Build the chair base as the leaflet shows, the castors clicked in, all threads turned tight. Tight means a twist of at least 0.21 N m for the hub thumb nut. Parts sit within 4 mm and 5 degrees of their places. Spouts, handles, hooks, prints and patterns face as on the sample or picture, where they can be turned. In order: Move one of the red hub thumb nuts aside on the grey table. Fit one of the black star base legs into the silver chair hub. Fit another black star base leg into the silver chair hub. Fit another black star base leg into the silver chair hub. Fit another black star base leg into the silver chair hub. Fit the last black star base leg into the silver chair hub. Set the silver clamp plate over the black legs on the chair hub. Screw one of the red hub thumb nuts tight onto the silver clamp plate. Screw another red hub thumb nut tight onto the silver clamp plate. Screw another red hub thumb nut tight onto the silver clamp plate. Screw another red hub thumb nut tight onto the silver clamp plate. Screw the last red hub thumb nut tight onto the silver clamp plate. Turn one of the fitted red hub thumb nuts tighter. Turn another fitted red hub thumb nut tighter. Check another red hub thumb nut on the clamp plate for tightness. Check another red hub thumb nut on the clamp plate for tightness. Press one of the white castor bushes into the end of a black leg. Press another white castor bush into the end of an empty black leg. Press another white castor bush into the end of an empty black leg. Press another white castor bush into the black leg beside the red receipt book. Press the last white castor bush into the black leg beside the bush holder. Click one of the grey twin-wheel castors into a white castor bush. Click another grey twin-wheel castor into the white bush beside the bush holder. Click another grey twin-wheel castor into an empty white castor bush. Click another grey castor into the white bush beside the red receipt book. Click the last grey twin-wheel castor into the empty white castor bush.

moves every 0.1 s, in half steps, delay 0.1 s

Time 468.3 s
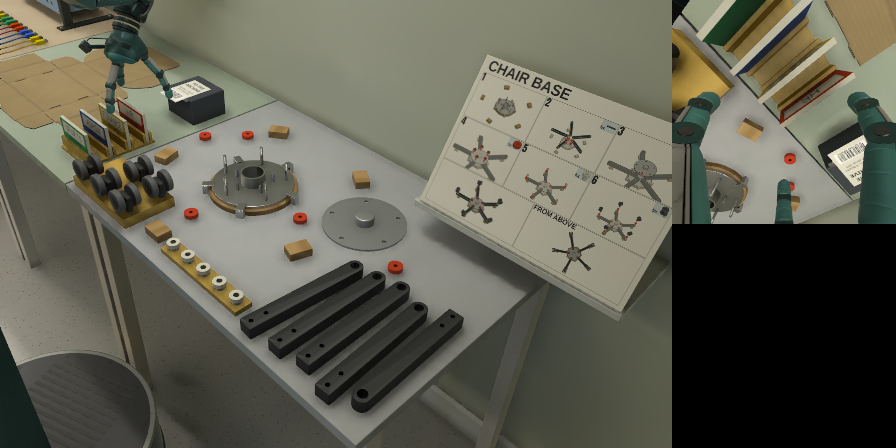C538 R382678600500600500539500592148t500416653i573542653m427542653e368595559

hold
R506502499500506500500t500506500i495497500m505497500
R518502496502514500500t500512500i490494500m510494500
R534506486502530500500t500511500i490494500m510494500
R550510475500548500500t500509500i491495500m509495500
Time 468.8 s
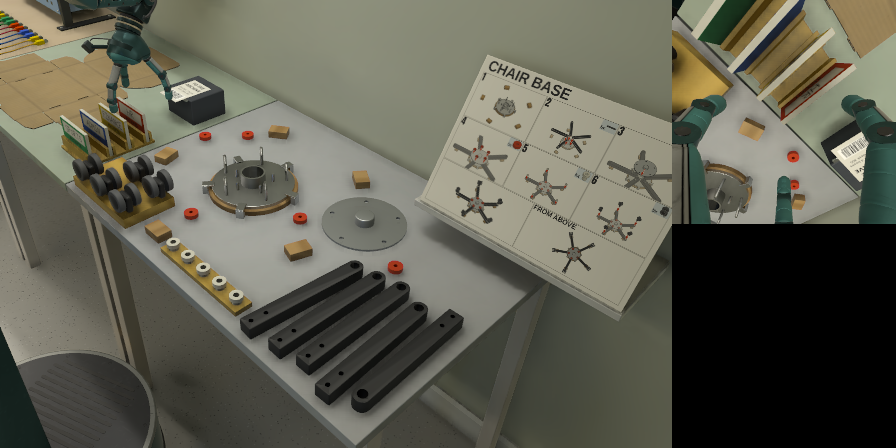C538 R385678599500600501546499589134t500425653i565538653m435538653e369595559

R562512466500560500500t500506500i491495500m509495500
R568512458500566502500t500505500i491495500m509495500
R567514450500568502500t500505500i491495500m509495500
R565514444498568500500t500507500i491495500m509495500
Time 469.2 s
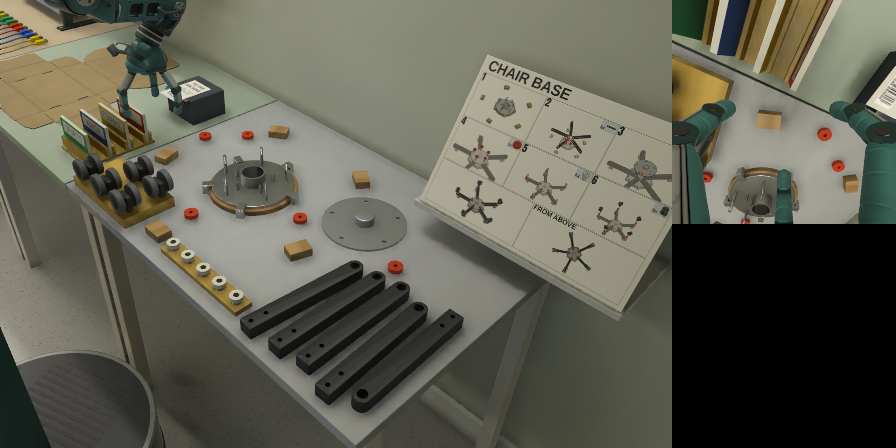C538 R398681592500600501580500560112t500433653i554531653m446531653e378599551

R562516437498568500500t500508500i491495500m509495500
R559514433500568500500t500508500i490494500m510494500
R556514428500568500500t500508500i490494500m510494500
R552512423500570500500t500508500i490494500m510494500
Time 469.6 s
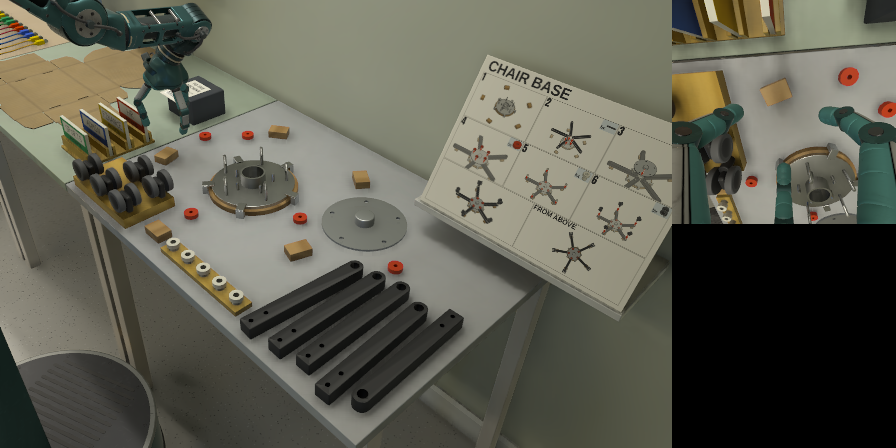C538 R411684578499600500599501514088t500443653i543525653m457525653e384608537

R550510419500570498500t500508500i489494500m511494500
R545512416500568498500t500509500i489494500m511494500
R540514413500568498500t500512500i489494500m511494500
R538516412500568498500t500512500i495497500m505497500
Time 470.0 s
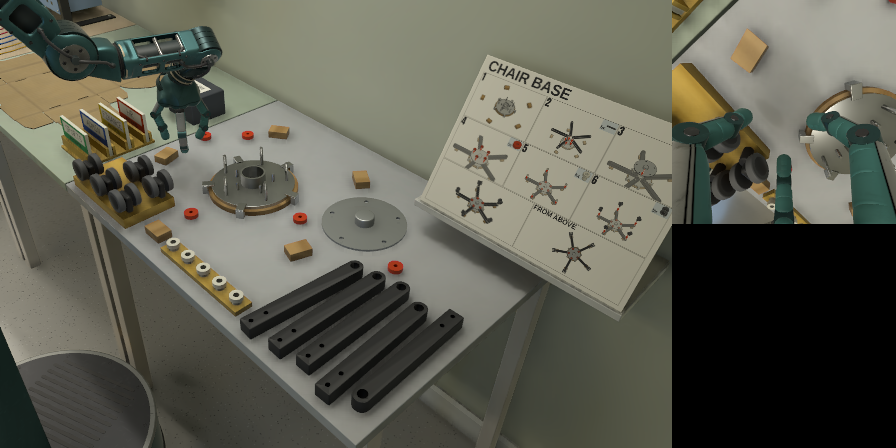C538 R421687560500600500593500463062t500454653i531518653m469518653e384617520

R532518407500568498500t500513499i495497499m505497499
R526522404500568500500t500506499i498499499m502499499
R515528402500564500500t500509497i486492495m514492495
R506534406500558500500t500502500i499499500m501499500
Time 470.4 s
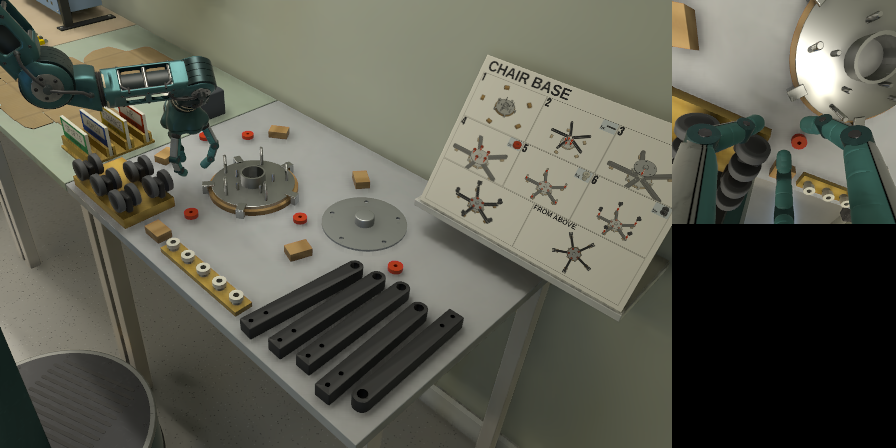C538 R428691540500600500563501422044t500467652i525514652m475514652e378624506

R499532420500544498500t500503501
R494524444500528498500t500502501
R493514469498514500500t500508497i489494495m510494495
R497506488498506500500t500501500i501501500m499501500
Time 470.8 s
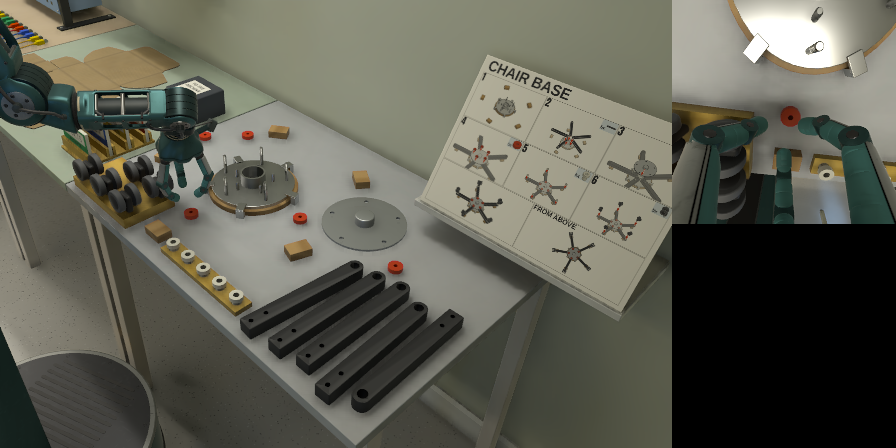C538 R427697525500600501538501408038t500471652i523513652m477513652e370628497

Ri503502501
hold
hold
R502498502500502500500
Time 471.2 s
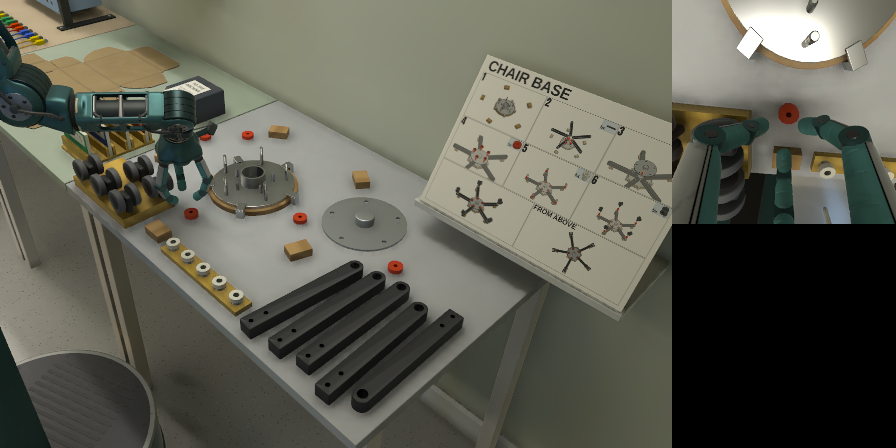C538 R427697525500600500537500407039t500472652i524514652m476514652e369629497

R504498501500506500500
R509504502500514500500
R513512501500522498500
R511530502500520498500
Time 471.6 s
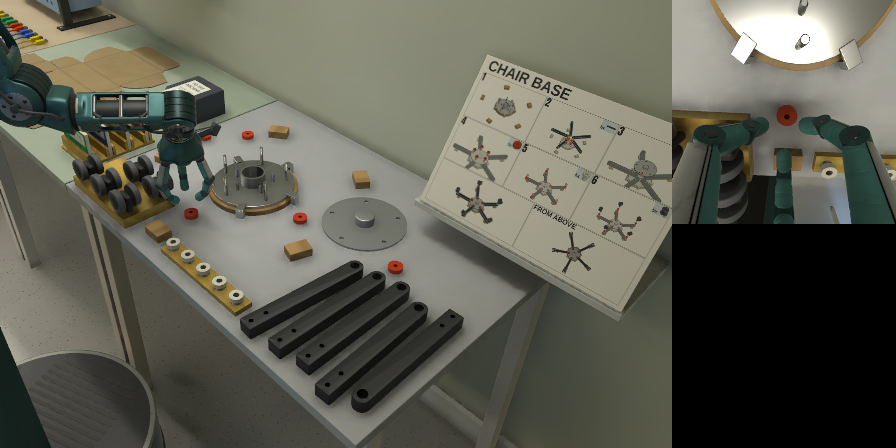C538 R428698525500600500530500405039t500472652i524514652m476514652e370629497

R504550501500512500500
R502552502502506500500
R502540500
R502522500
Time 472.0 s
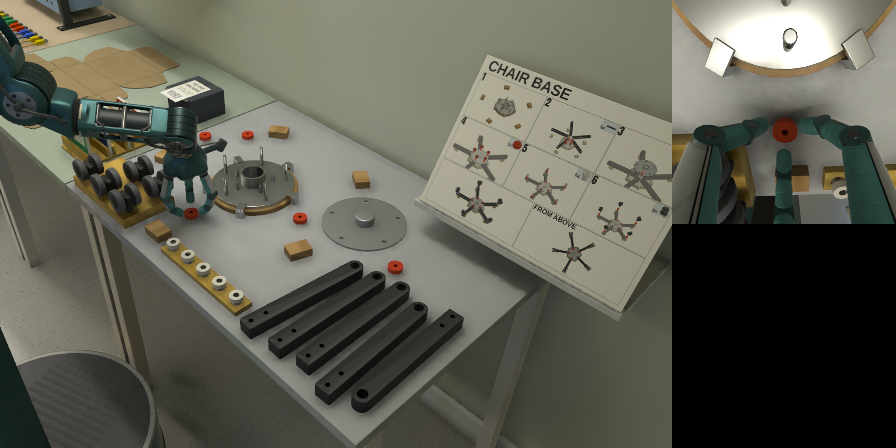C538 R429707525500600500522500402039t500472652i524514652m476514652e371628497

hold
hold
hold
Rt500506500i495497500m504498500
Rt500511500i490494500m509495500
